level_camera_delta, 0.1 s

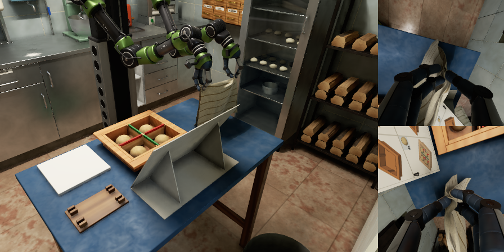R 86 479 1052, 13 98 -18, -56 22 80, 0, tips 0 8 140, 12 26 145, -12 20 146. L 233 479 1215, 18 97 -13, 80 -22 -55, 1, tips 0 15 144, 12 -9 144, -12 1 146. Base. Camera 731, 2 54 84, 100 -3 0

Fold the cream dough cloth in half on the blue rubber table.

R484470516496500497500t500501499i500500500m500494498 L484470516498500496499t500492497i500502499m500509496 B500500500
